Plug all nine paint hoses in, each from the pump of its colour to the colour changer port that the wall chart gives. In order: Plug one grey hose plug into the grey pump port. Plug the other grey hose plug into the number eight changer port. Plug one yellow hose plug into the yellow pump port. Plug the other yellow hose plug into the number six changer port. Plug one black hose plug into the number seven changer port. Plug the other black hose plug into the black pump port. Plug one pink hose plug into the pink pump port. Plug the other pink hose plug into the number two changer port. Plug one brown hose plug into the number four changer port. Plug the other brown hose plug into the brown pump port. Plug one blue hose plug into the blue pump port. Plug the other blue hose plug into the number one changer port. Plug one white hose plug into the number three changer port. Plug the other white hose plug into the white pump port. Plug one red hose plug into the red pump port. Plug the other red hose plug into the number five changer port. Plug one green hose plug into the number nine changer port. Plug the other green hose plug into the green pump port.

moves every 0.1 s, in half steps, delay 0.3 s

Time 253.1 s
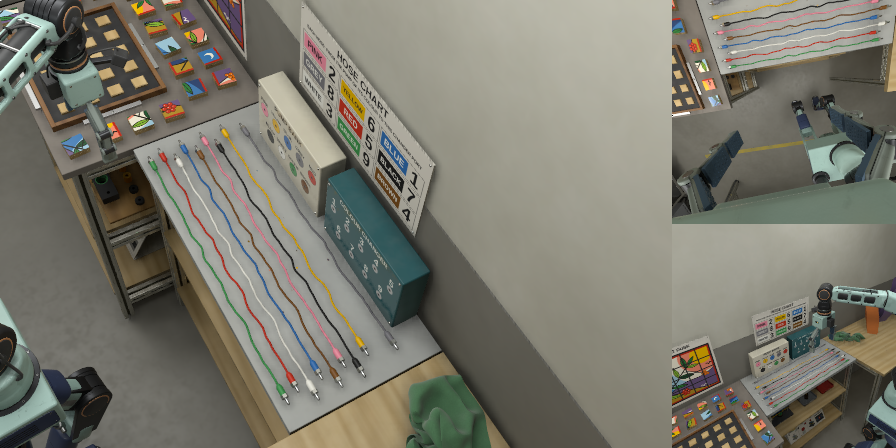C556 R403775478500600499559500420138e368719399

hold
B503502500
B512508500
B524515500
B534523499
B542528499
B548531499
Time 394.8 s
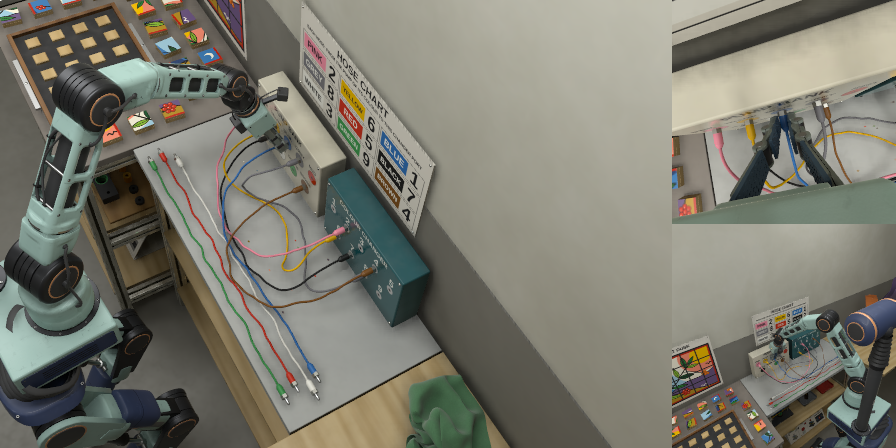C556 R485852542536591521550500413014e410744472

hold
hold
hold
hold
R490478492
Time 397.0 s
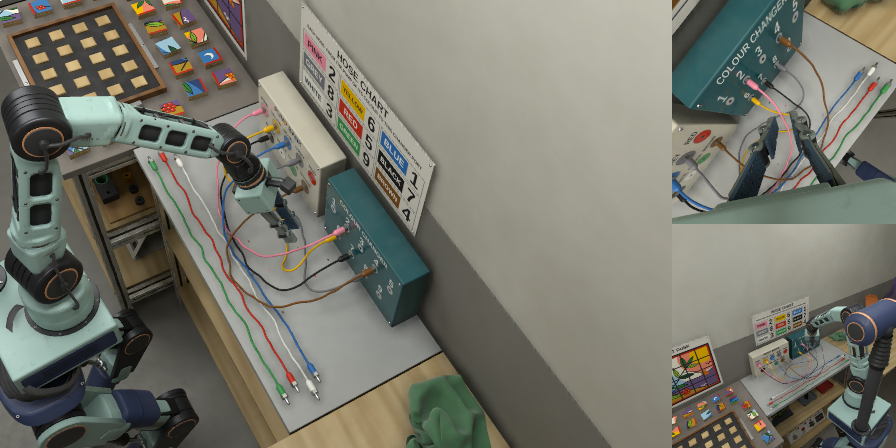C556 R496841467541591492480500402024e397732445

R526502385498536499500
R526510387498536499500
R524532395498534499500
R525556411498534499500
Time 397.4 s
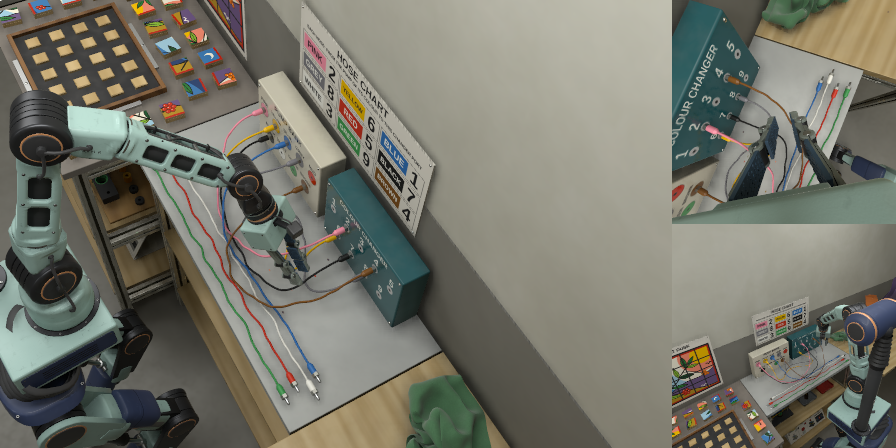C556 R500841445538591483459500409024e400732444

R524576438498534499500
R518584467498534499500
R512576486500534500500
R509566495500532500500
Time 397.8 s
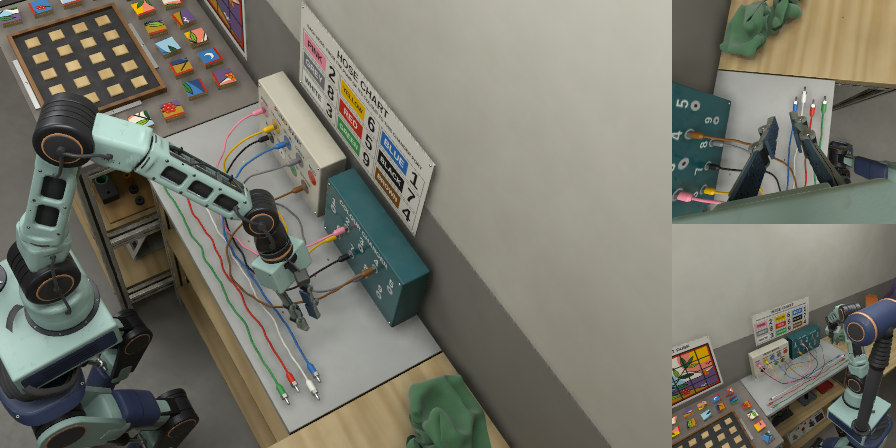C556 R506848423532591474436500423024e410735447

R506552496499524497500
R503538499499514497500
R502520501
R502506501
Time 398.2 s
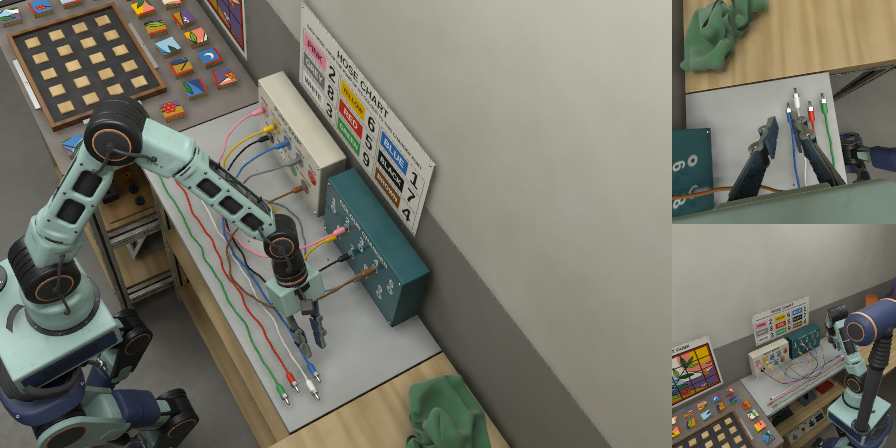C556 R509864417524591466419499441024e426745455

hold
hold
hold
hold
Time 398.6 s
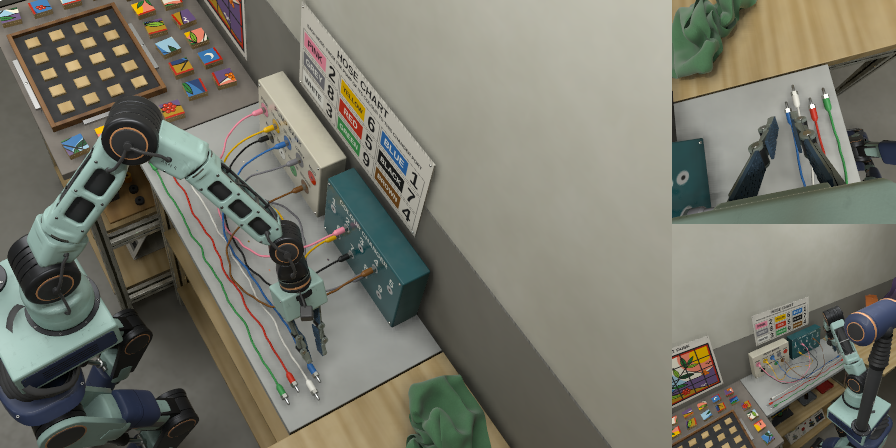C556 R509869417522591464415500447024e429748458

hold
R500516494
R499530487
R499538487
R500536494502500501500
R499530497
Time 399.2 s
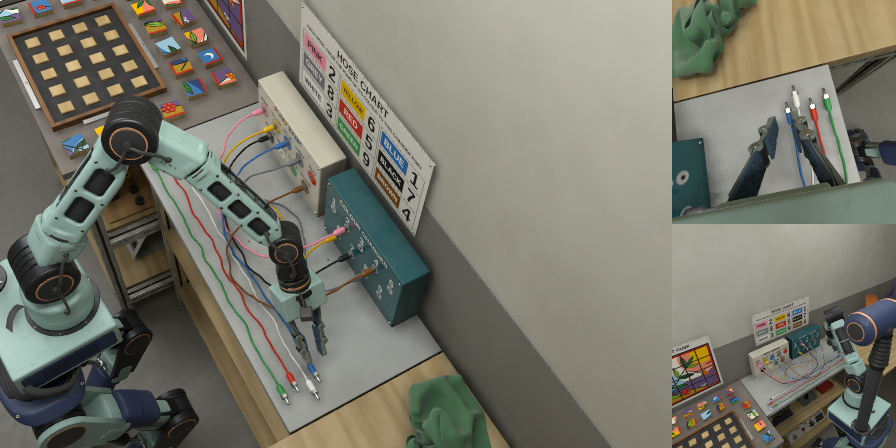C556 R509870417523591464416500446024e430749458

R501520498
R503512503
R508508506
R507512505
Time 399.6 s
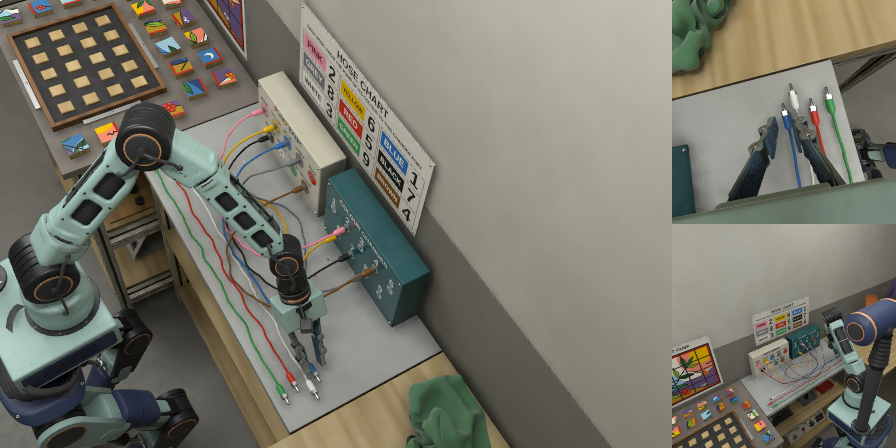C556 R509878415522591465415500447024e435752458

R504516502
R500512500
hold
hold
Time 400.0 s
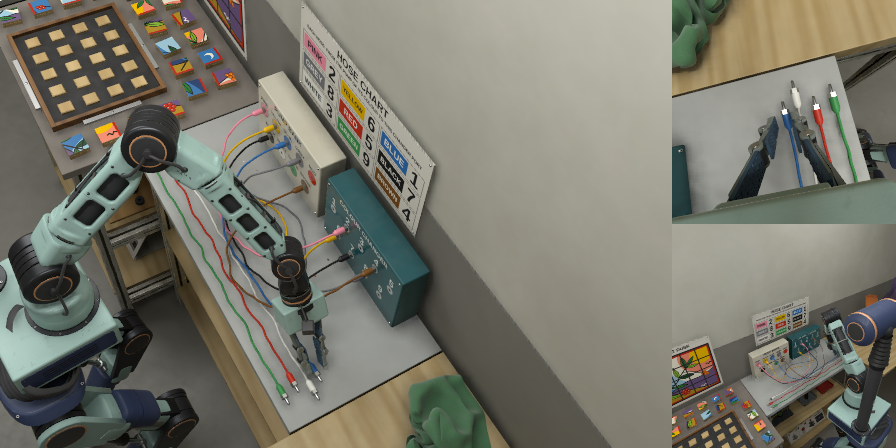C556 R510880416522591465415500447024e436754459

R500502500499500502477
hold
hold
hold
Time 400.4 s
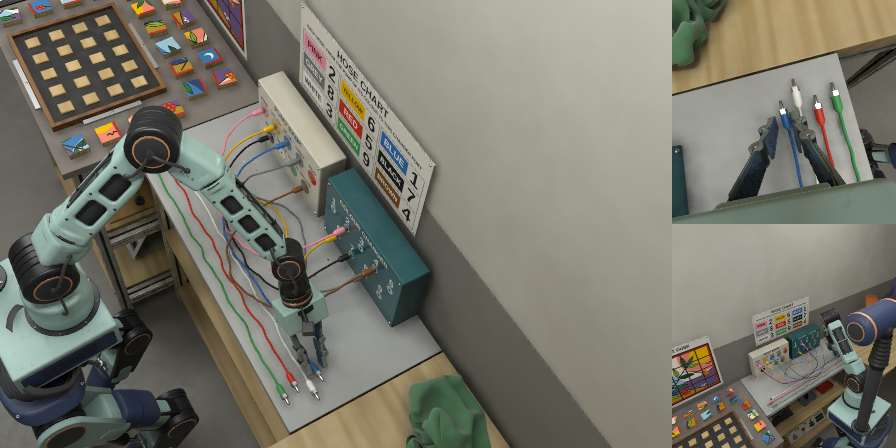C556 R510882416522591465416500446024e437755459

hold
hold
hold
hold
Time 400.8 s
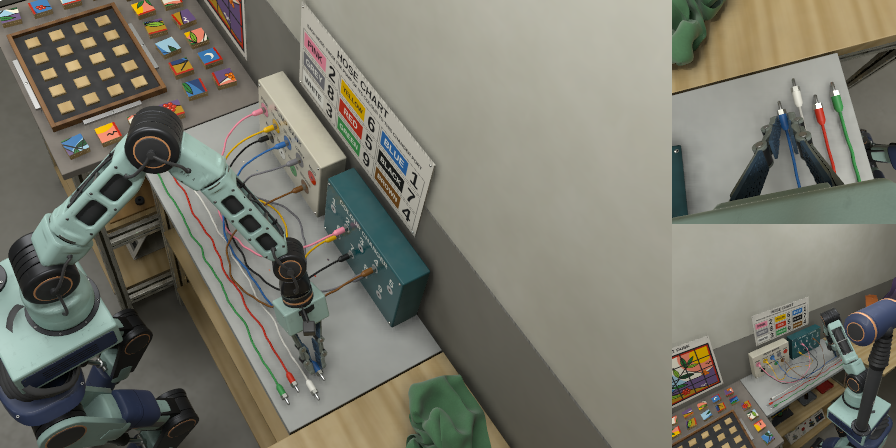C556 R511882416522591465416499446015e437755460

R495478502500496500500
R490454509500488500500
R487426516500476500500
R483412519500464500500
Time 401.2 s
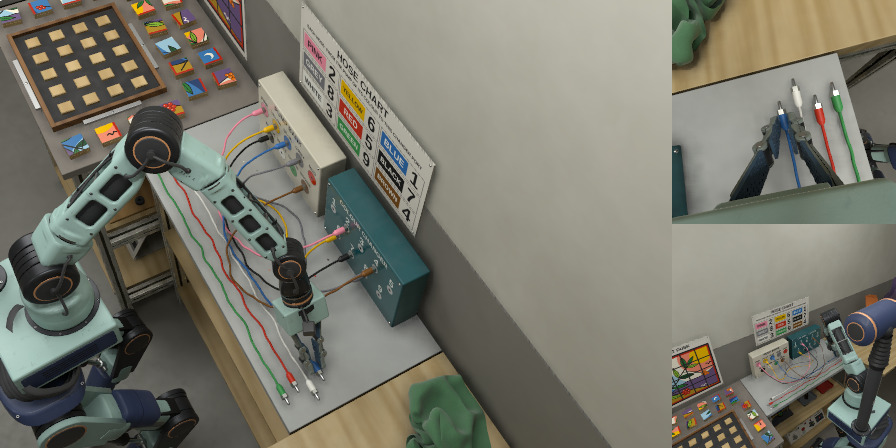C556 R510881416521591465416499446014e437755460

R482400523500458500500
R482394527500458500500
R481398544499458502500
R484410563499456502500
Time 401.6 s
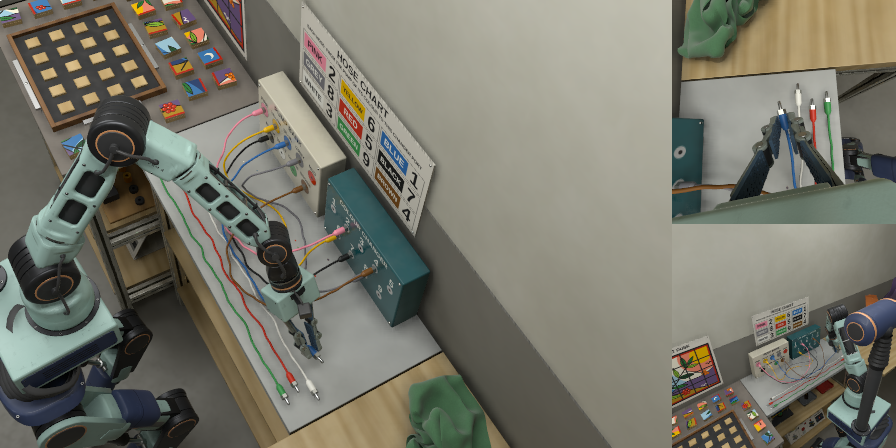C556 R507865419529591470429500430014e425744454

R490436587500456500500
R493460605502456501500
R497482616502456501500
R501496617502456501500
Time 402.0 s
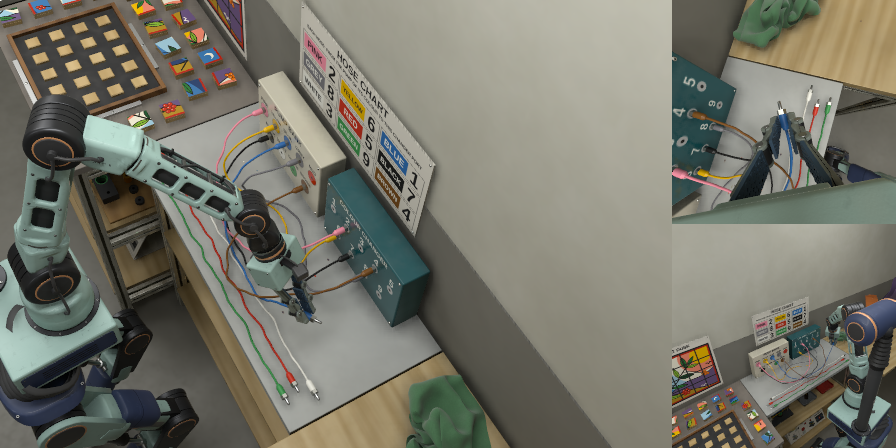C556 R503844430537591481455499411014e405733443

R501500617500456500500
R500500619500456500500
R501500617502456501500
R500504613502456501500
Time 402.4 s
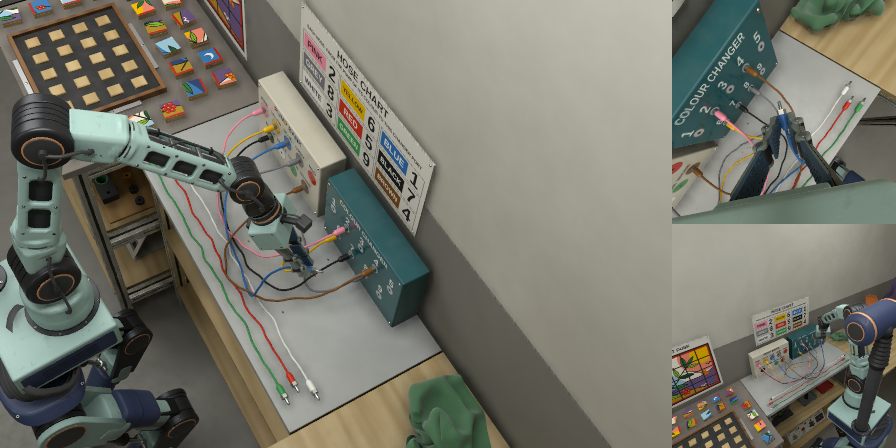C556 R503841455541591494487500401014e400732442

R503512601502456501500
R507522587503456499500
R515536558503460499500
R521546533503464499500
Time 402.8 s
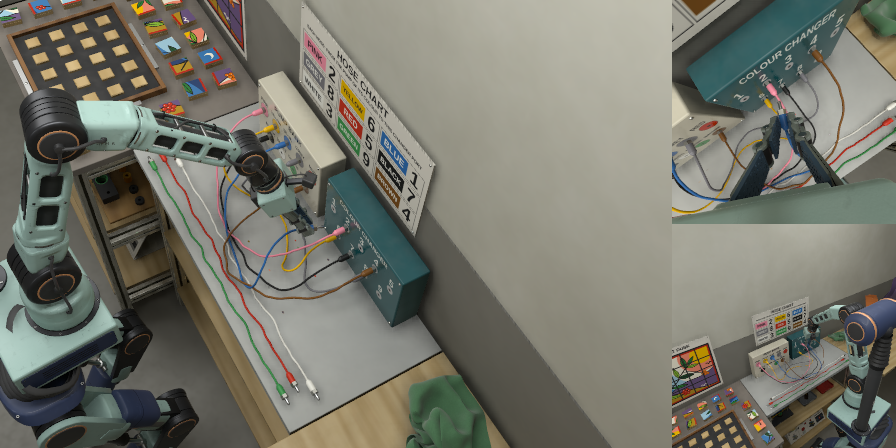C556 R503841480540591508520499402014e403733446

R522542516502476501500
R518530508502488501500
R509514504
hold
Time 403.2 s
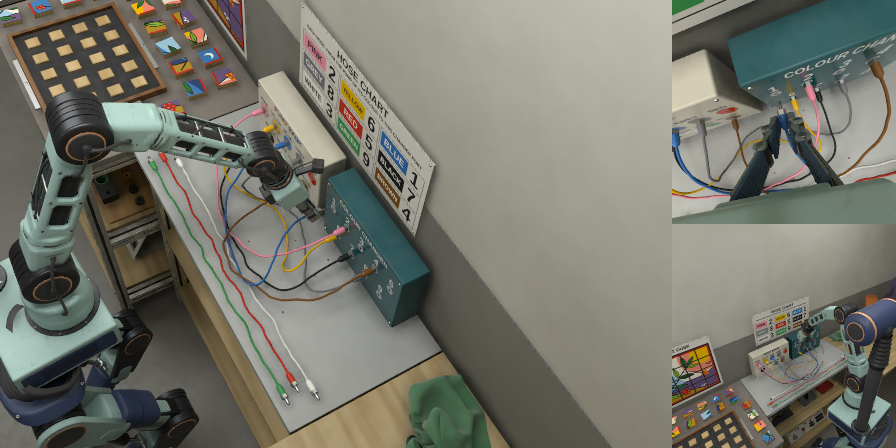C556 R507850491536591520548500412014e414737449

R500500500
hold
hold
hold
hold
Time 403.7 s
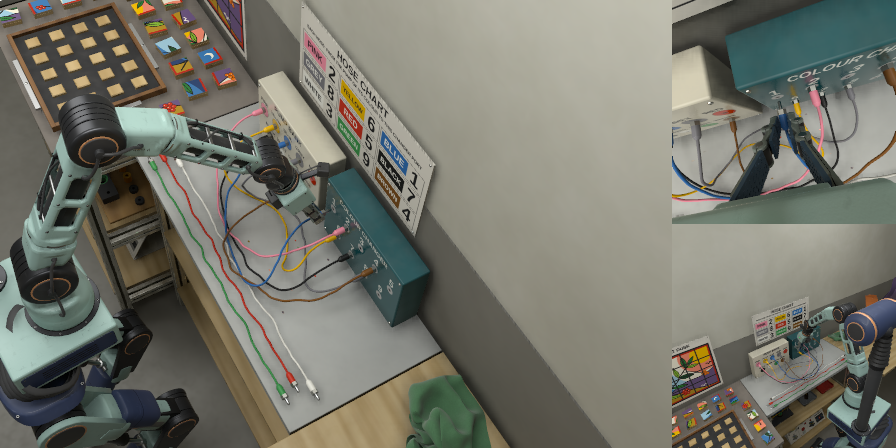C556 R508852492536591521549501413014e416738449

hold
R502500501
R504500502498498499500
R507500503
R509500504
R508500506
R508500506
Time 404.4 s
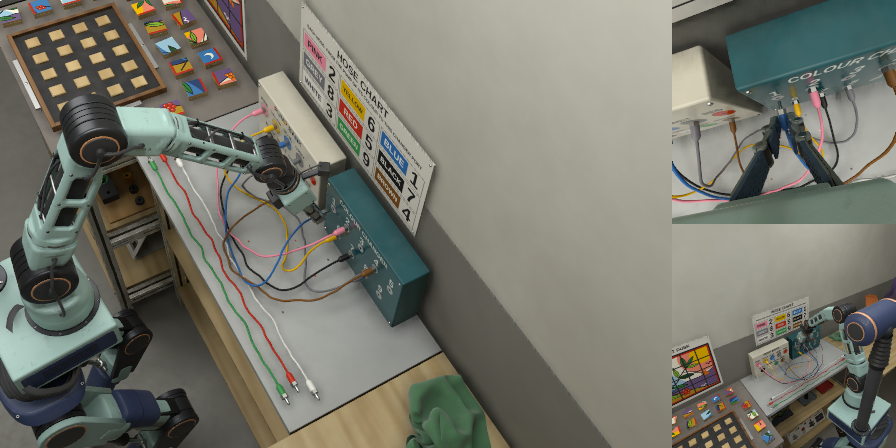C556 R509852492536591521550500414014e417739449

R510500506
R511500505
R513500505
R511500505501500498500
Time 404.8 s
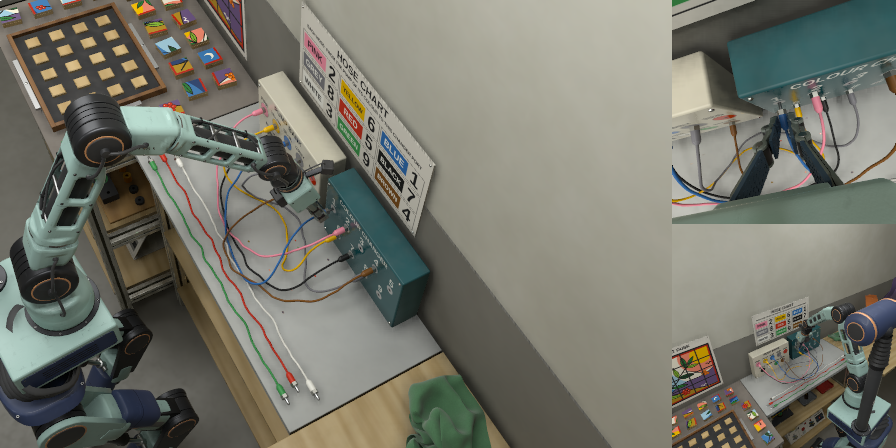C556 R510852494536591521550500414014e418739450

hold
hold
R511498505502500496500
R516496509502500494500
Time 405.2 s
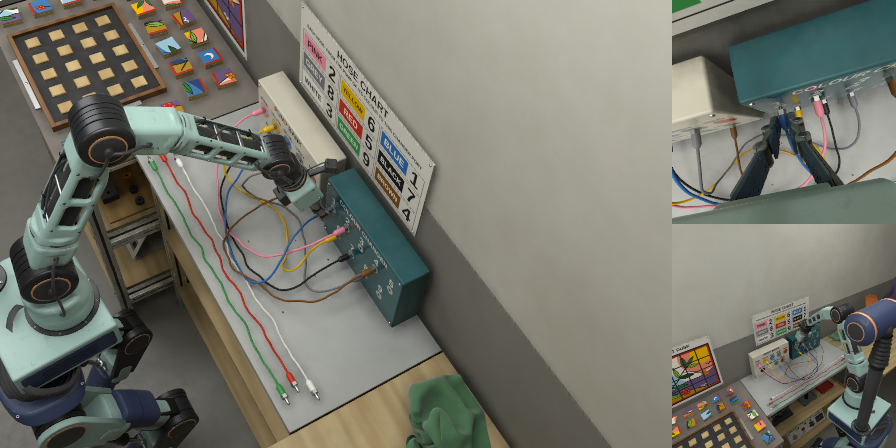C556 R511852494535591521551500414014e419740451

R523496512
R526494515504500495500
hold
R518496510
hold
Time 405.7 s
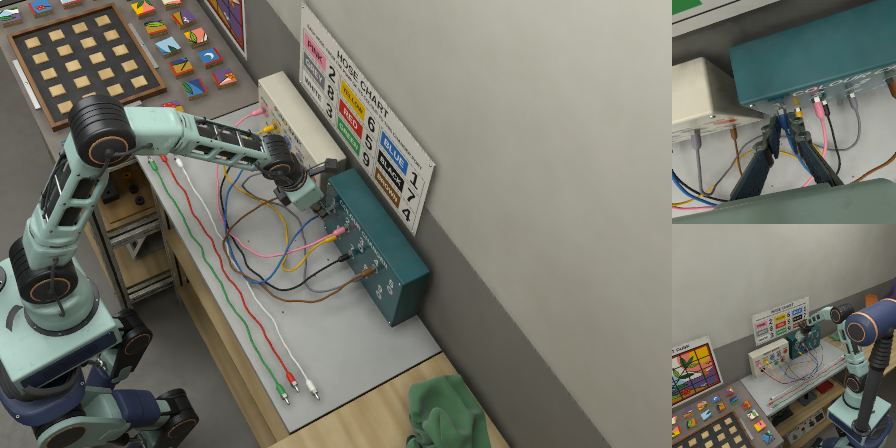C556 R512852495536591521551500414014e420741451

hold
R507498503502500496500
R499500497498500499500
R497500497
hold
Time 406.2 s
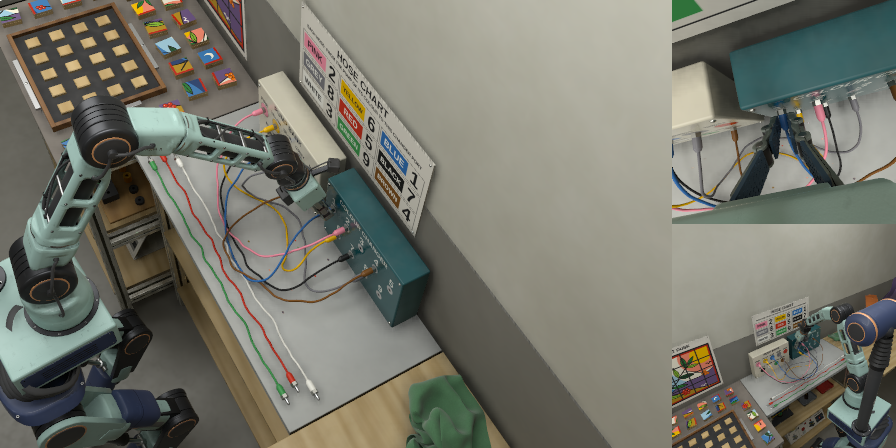C556 R513852495535591521551501414014e421741451

hold
R497500497499500502510
R497500497499500502506
hold
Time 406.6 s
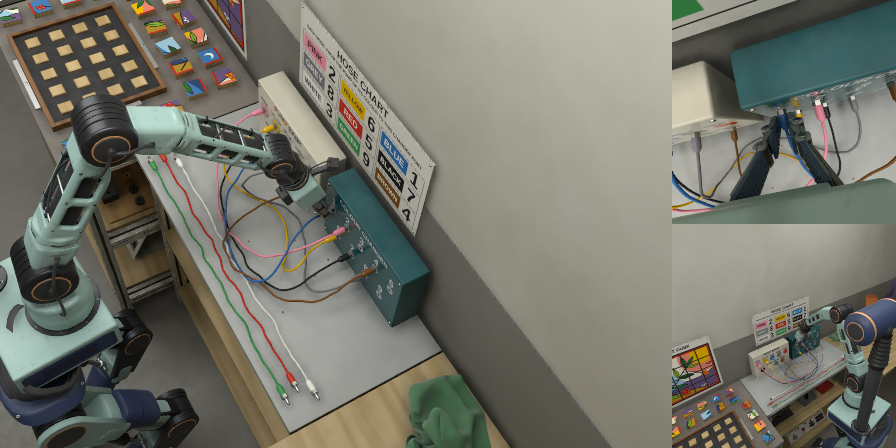C556 R513852495536591521551500414014e420741451

hold
hold
hold
R492478494
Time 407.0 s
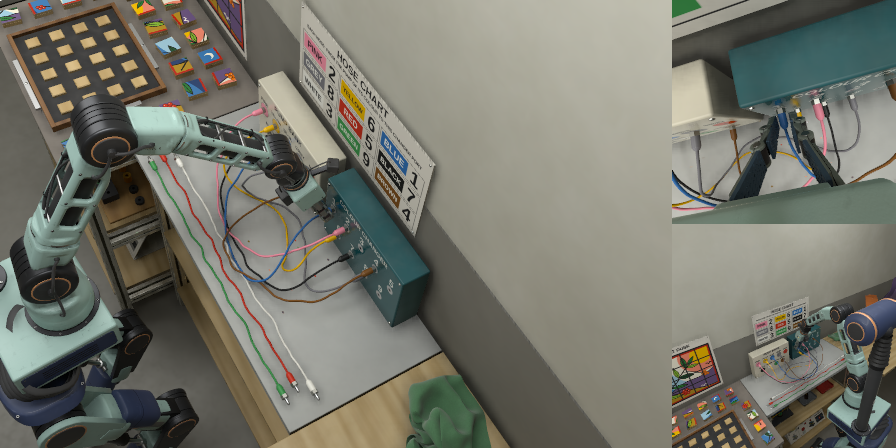C556 R513852495535591521551500414021e420741451

R484458482500502500500
R478448454501512498500
R479454426500522500500
R483468402500532500500
R489486387500542500500
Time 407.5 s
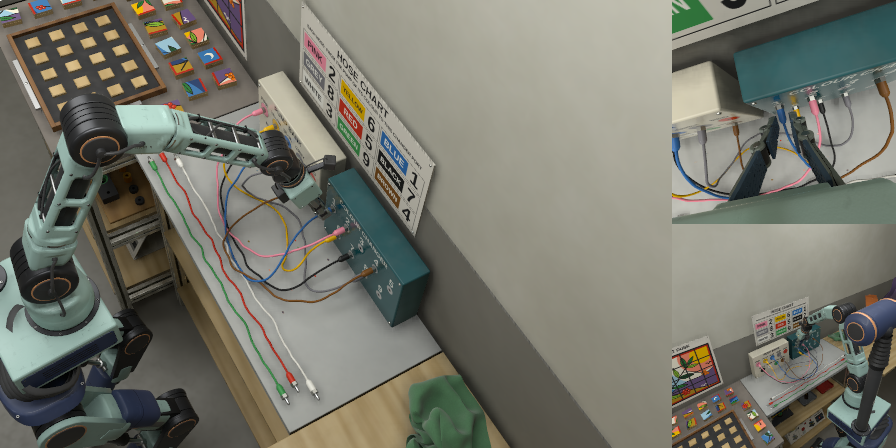C556 R510847492536591520550500413021e417739449

R494496380499548502500
R495500383499548502503
R496500381500548500500
R496500381498548499500
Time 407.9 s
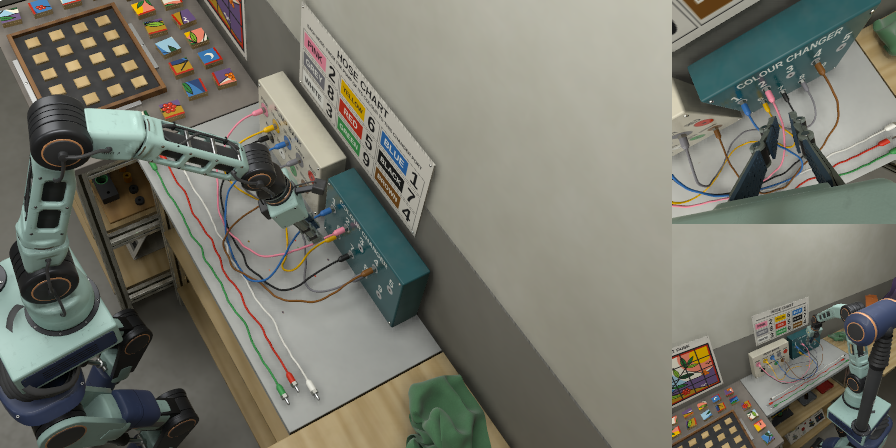C556 R507841470540591511525500403021e406734443

R495500383497546501500
R495502383497546501500
R495502378498548499500
R495510383498548499500
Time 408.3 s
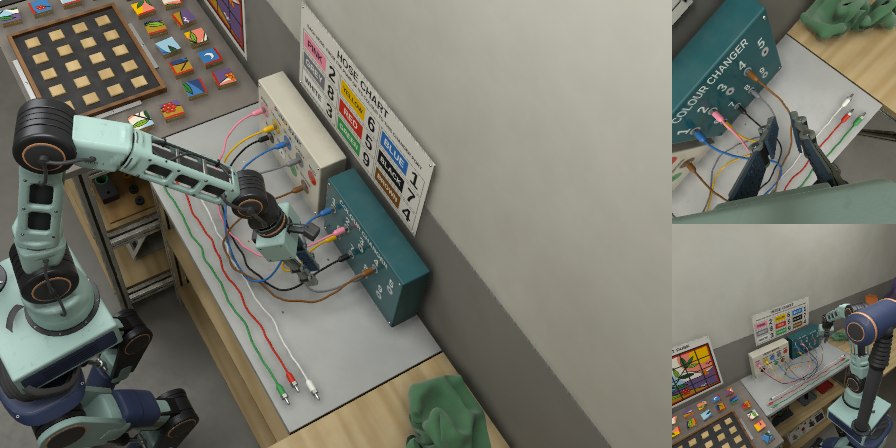C556 R506841444541591496490500401024e402732440

R499532393499548502500
R506558409499548502500
R509576437498548499500
R510582465498546499500
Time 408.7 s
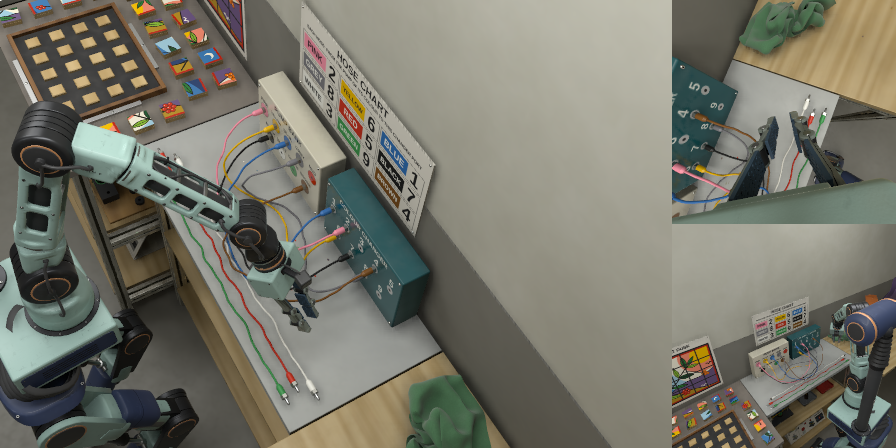C556 R505842419537591482456500410024e403732439

R509576484498546499500
R509566493498544499500
R507552499498532499500
R504538500498518499500
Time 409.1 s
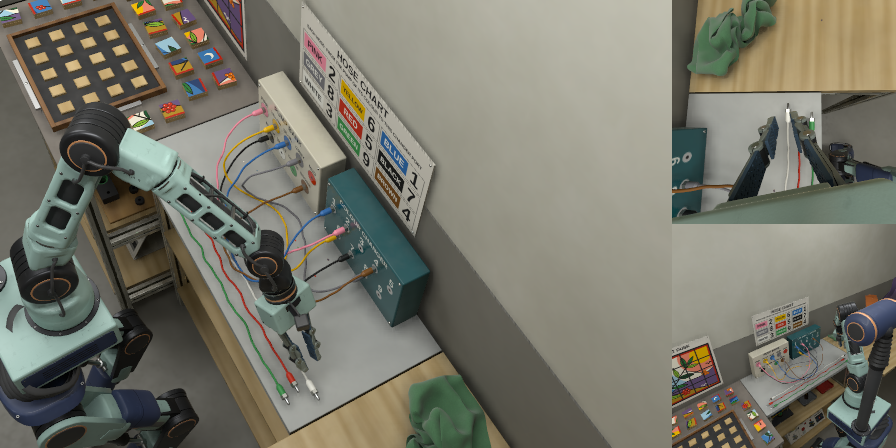C556 R506858407528591470427500432024e418739445

R501520498501508498500
hold
R500500500500500500500
hold
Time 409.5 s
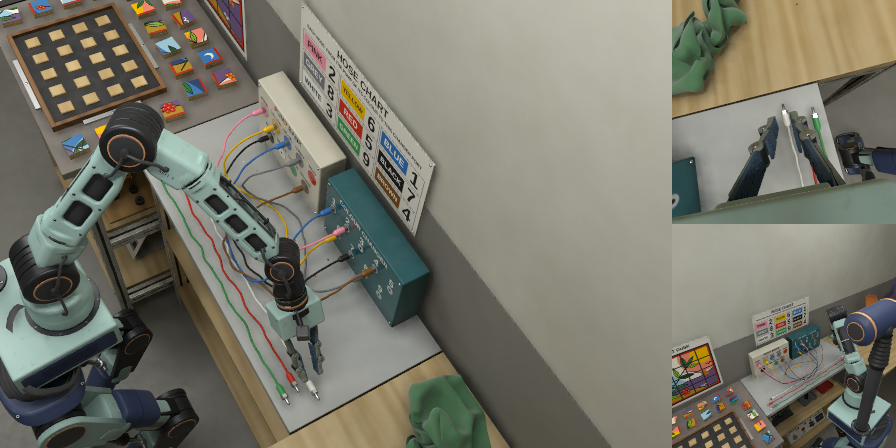C556 R508869406521591463414499448024e430747454

R500500500
hold
hold
hold
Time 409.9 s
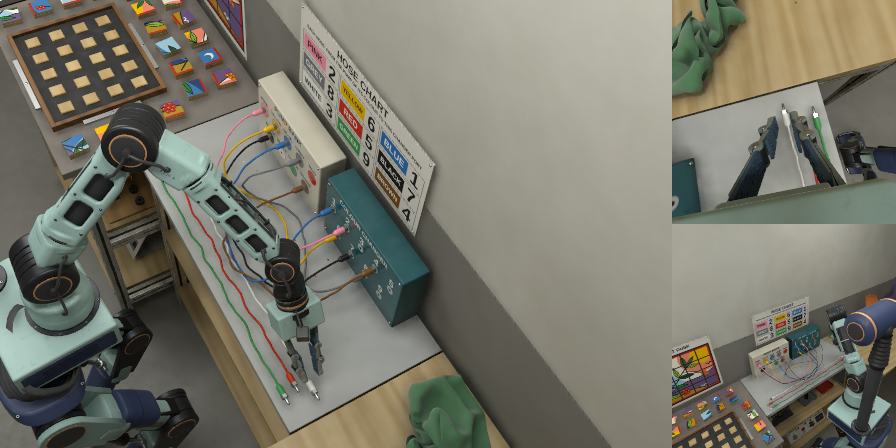C556 R508869406521591464414499449024e431748454

hold
R503520497
R505540493
R505550493500502500500
R503546497
R503538499
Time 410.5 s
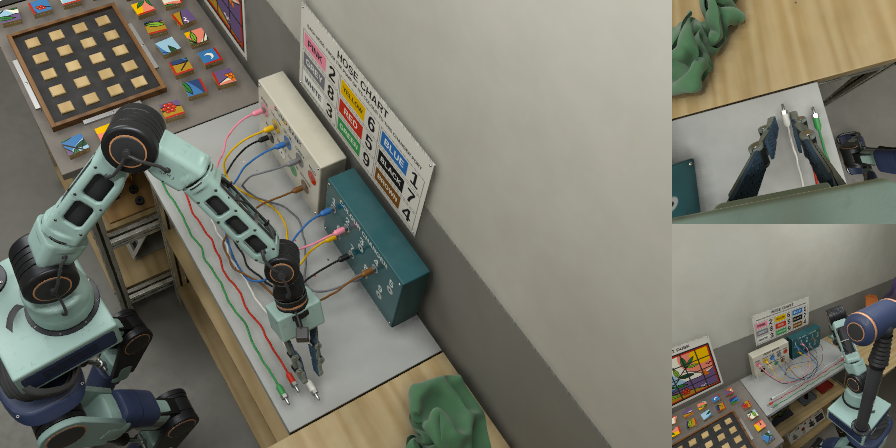C556 R508870406521591464414499449024e432748454

R501528498
hold
R497504501
hold
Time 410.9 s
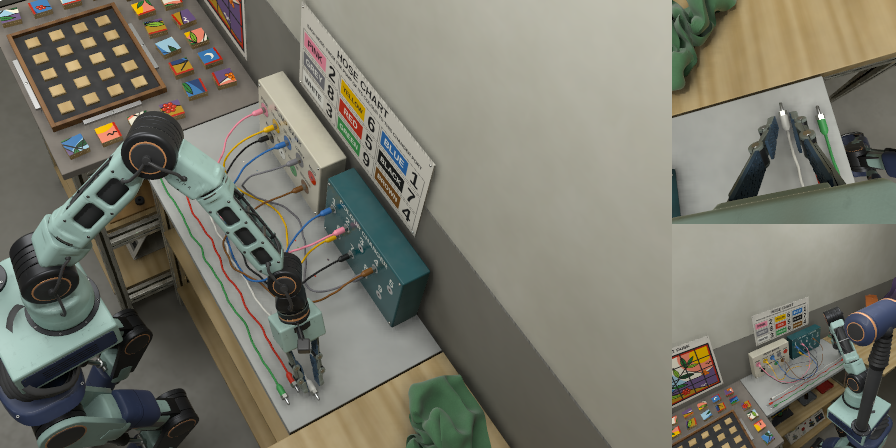C556 R509880405521591463414499450024e438754455

hold
R500502500502500501490
R500502500502500501490
R499502502500500500490
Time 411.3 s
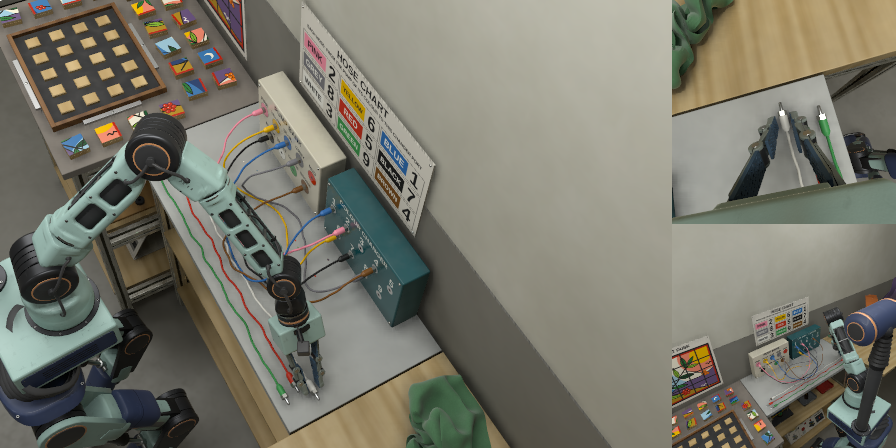C556 R509882405521591463414500449024e439755455

R499502502500500500484
hold
hold
R500500500
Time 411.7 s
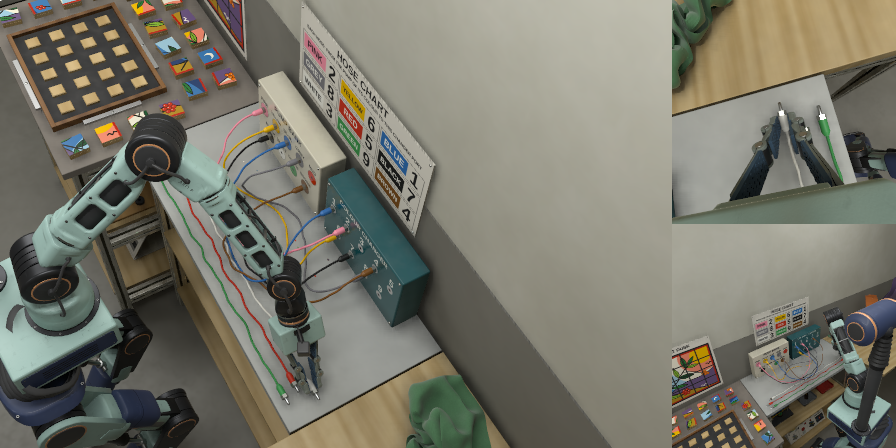C556 R509882405521591464414500449015e439754455

hold
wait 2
R496478505500494500500
R491452511500486500500
R485426515500472500500
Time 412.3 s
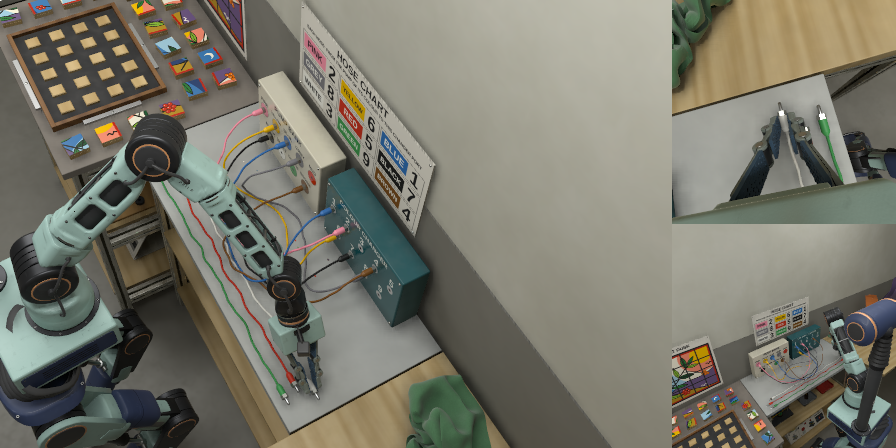C556 R509882405521591464414500449014e439754455

R483412519500458500500
R482398523500452500500
R482392527499450502500
R489398543499450502500
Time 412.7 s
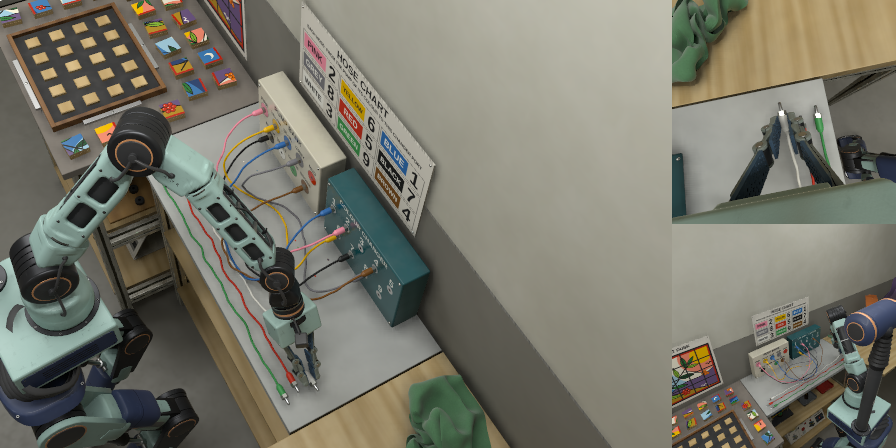C556 R506870407527591468423500437014e426743449

R498410562500450500500
R513436583500450500500
R527462602499448502500
R536486611499448502500
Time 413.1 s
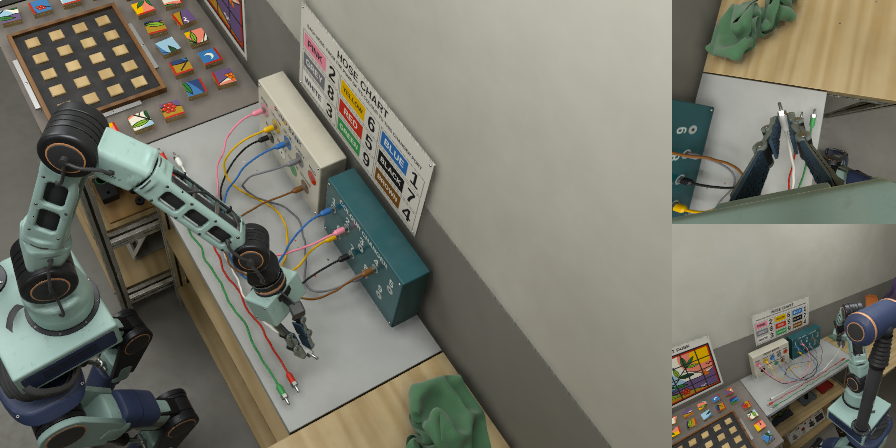C556 R503850414536591478448500415014e409734440

R539496614502448501500
R538502611503448499500
R538504607503448499500
R539514599502448501500
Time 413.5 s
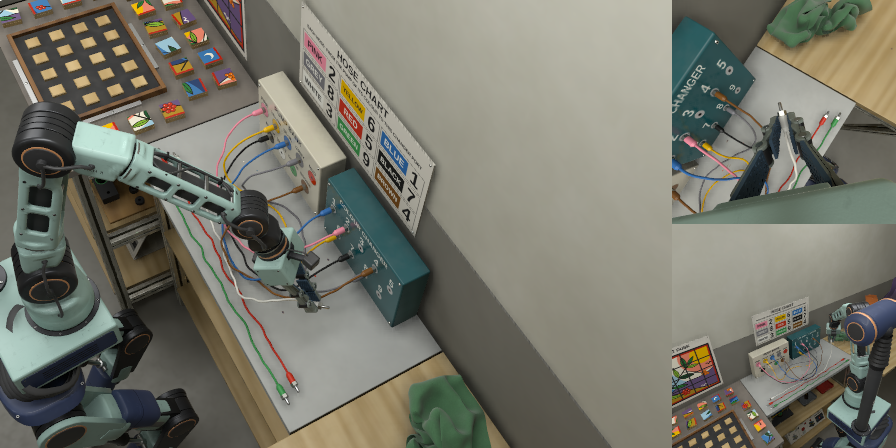C556 R509841437541591494488499401014e405733439

R536524585502450501500
R532536557503452499500
R528544531503456499500
R526542515503472499500
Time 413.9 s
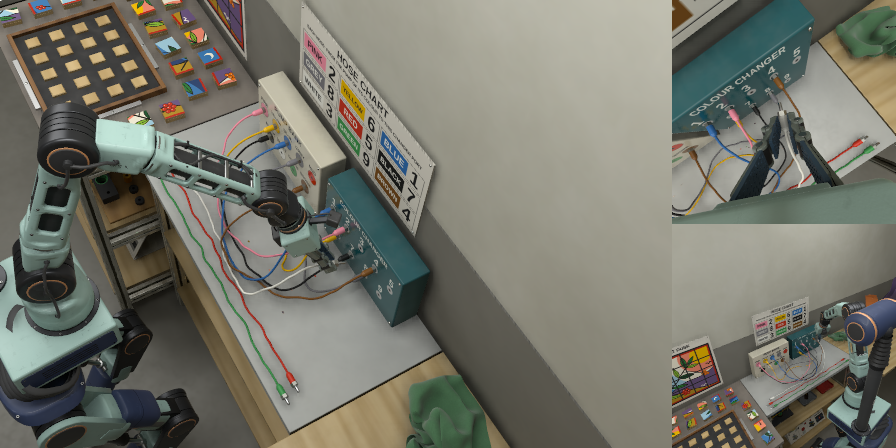C556 R516842457540591509522499402014e412735441

R520532510501488498500
R510516506
hold
hold
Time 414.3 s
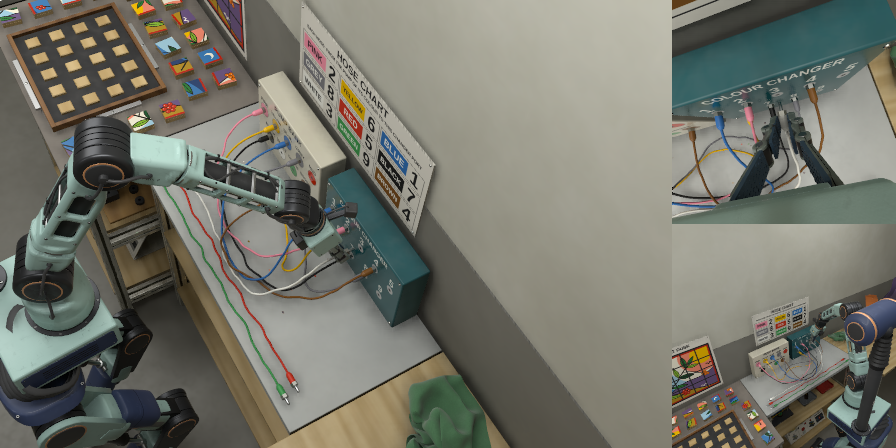C556 R522850466535591521550501413014e423740438

hold
hold
hold
hold
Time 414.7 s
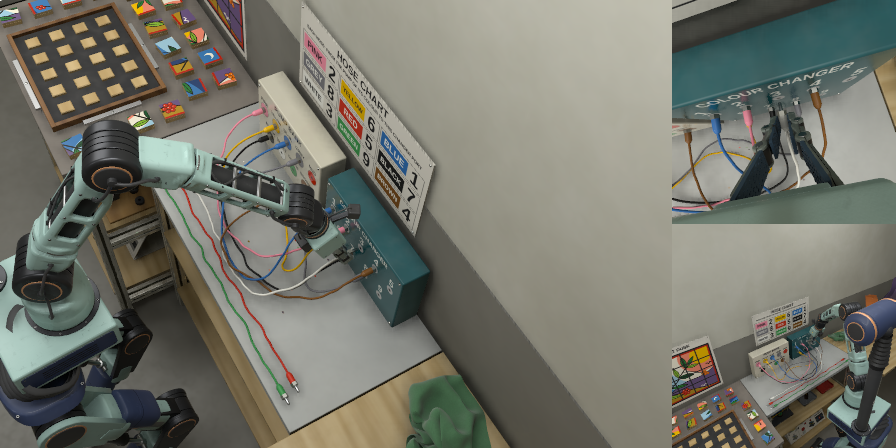C556 R524852467536591522551500414014e425741438

R502502501502498501500
R506502502
R509502504
R508500506
